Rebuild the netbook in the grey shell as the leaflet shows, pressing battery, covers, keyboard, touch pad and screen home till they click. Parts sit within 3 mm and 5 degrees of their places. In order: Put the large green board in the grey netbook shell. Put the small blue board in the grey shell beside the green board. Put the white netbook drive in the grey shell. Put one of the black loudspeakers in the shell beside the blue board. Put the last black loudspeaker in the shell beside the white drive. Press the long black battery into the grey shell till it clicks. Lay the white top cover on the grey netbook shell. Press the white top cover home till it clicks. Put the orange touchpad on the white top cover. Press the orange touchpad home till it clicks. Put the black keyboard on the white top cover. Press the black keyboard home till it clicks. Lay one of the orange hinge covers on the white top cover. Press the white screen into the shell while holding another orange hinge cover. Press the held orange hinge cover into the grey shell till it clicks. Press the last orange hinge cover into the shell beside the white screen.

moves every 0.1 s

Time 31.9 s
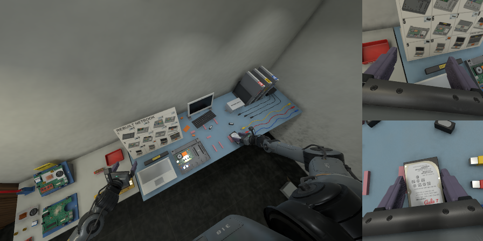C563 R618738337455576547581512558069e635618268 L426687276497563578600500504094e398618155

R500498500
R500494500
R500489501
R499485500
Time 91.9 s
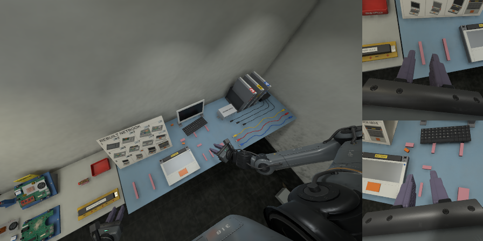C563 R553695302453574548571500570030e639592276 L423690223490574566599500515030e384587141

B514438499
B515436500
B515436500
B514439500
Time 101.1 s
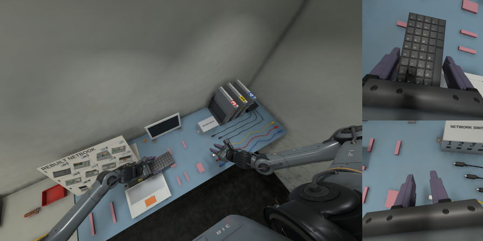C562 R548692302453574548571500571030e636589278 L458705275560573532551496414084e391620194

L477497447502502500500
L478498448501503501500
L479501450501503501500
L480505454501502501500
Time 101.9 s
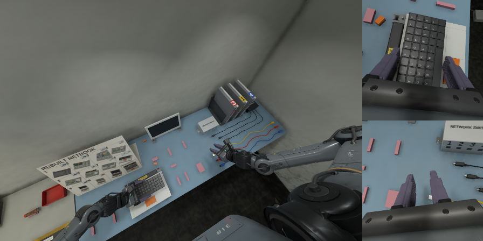C562 R548692302453574548571500571030e636589278 L445711244560573532547500412084e383610169

L500508500
L499505501
hold
L500501500
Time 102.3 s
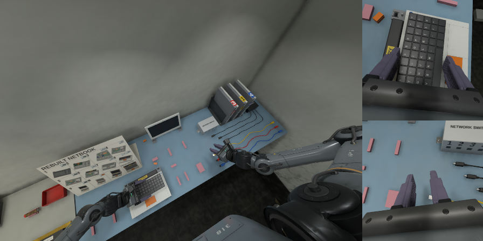C562 R548692302453574548571500571030e636589278 L445713244560573532547500412084e384611169

hold
hold
hold
L500501501
L499503501500500501500
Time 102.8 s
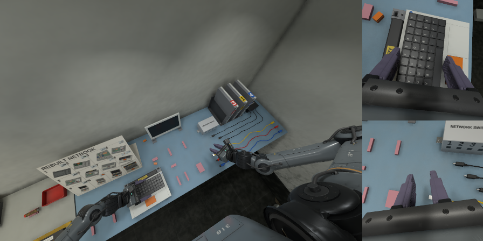C562 R548692302453574548571500571030e636589278 L445714244560573532547500412084e384611170

L499504501
L499505500
hold
hold
hold
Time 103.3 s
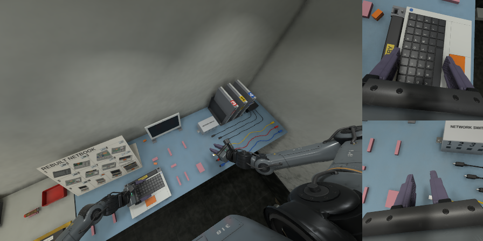C562 R548692302453574548571500571030e636589278 L445715244560574531547500412084e384612170

hold
L500501500500500500510
L500501500500500500506
hold
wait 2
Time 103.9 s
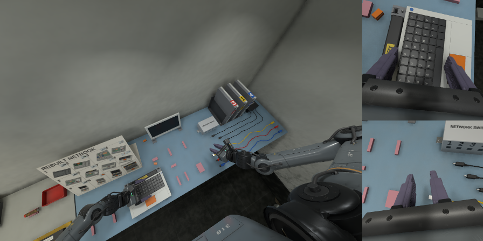C562 R548692302453574548571500571030e636589278 L445715244560574532547500412090e385612170

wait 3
L501497500
L501495500
L499494501
L499495501
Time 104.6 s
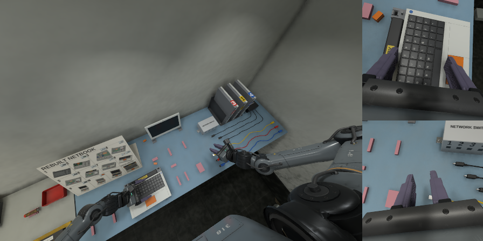C562 R548692302453574548571500571030e636589278 L445714244560574531547500412090e384611170

L500497500
L501499500
hold
L500500500500500500460
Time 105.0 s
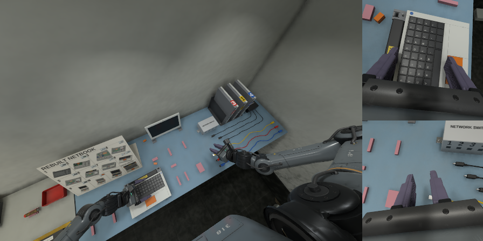C562 R548692302453574548571500571030e636589278 L445713244560574531547500412090e384611170

L500500500500500500460
L500500500500500500460
L500500500500500500462
hold
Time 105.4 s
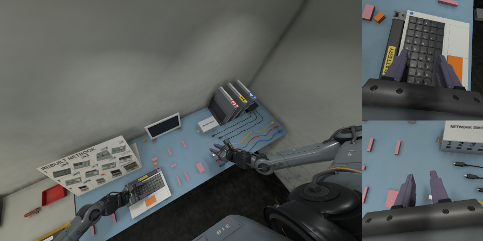C562 R548692302453574548571500571030e636589278 L445713244560574532547500412050e384611170

hold
hold
L500503500
L500507500
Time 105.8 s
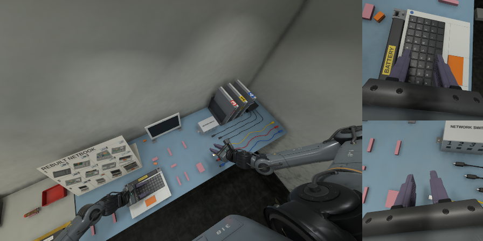C562 R548692302453574548571500571030e636589278 L445714244560574531547500412046e384611170

L501507500
L500506500
L499507499
L499509499500500501500
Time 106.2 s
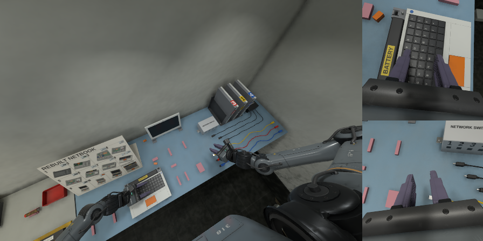C562 R548693302453574548571500571030e636589278 L445715245560573532547500412046e385612170

L500511499
L500512499
hold
hold
L500504500
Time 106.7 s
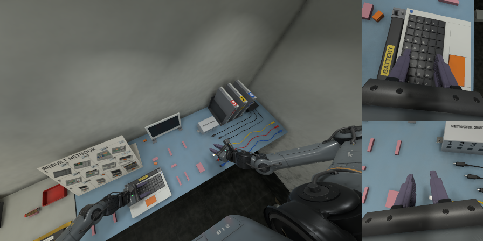C562 R548693302453574548571500571030e636589278 L445715244561573532547500412046e385612170

L500498500
L500491500
L500484502500498501490
L502482511500490500500
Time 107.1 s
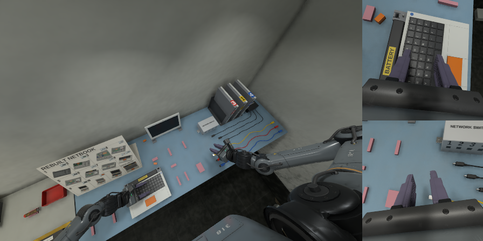C562 R548692302453574548571500571030e636589278 L445711245559574532548500412046e383610169

L506483522500481500500
L508487531500474500500
L509491538500468501500
L509495540500465501500
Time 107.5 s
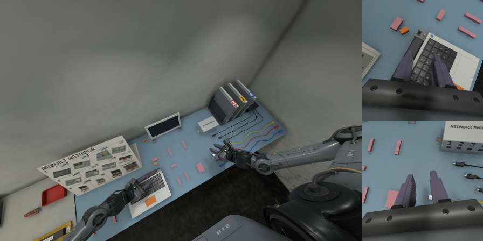C562 R548692302453574548571500571030e636589278 L448705258542574552577500437036e386613166

L509497539500465500500
L508499537500466500500
L507502534500467501500
L506506527500474501500
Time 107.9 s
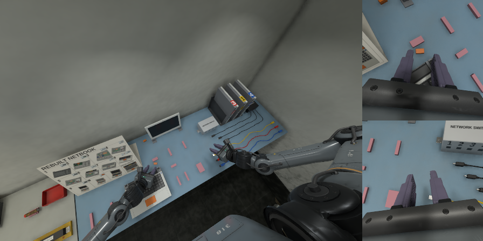C562 R548692302453574548571500571030e636589278 L451705274511575566599500484036e397627170

L505509518500482500500
L501511509500490500500
L500512502
L500509500500500501500
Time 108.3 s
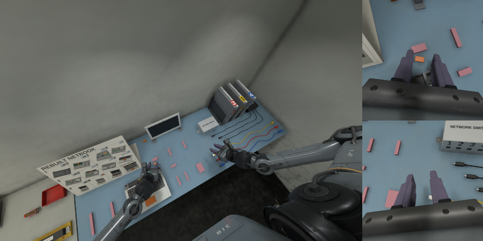C562 R548692302453574548571500571030e636589278 L452709279500575566600500501036e404634174

L500505500
L500503501
hold
hold
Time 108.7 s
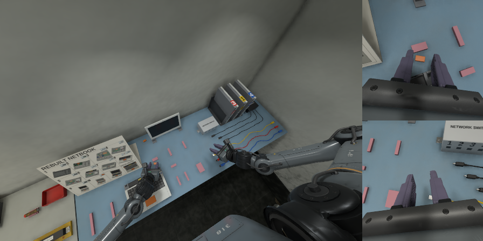C562 R548692302453574548571500571030e636589278 L452711279499575566600500501036e405635174

hold
L500509505500501500500
L499518511500502500500
L500519511
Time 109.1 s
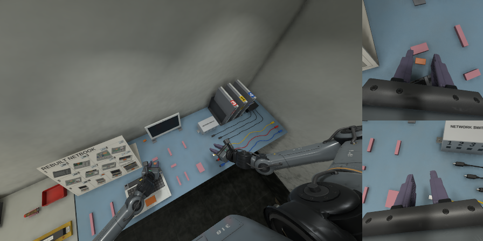C562 R548692302453574548571499571030e636589278 L452716282500575566600500499036e406636177

L500516507500501499500
L500513502
L499510501
L500506500
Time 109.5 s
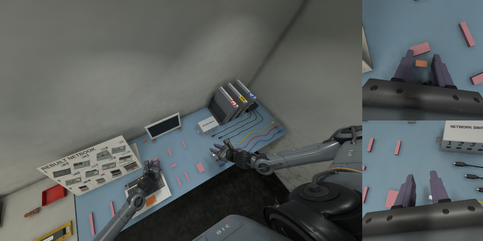C562 R548692302453574548571500571030e636589278 L452721283501575566600500498036e409638179

hold
hold
L500500500500500500464
hold
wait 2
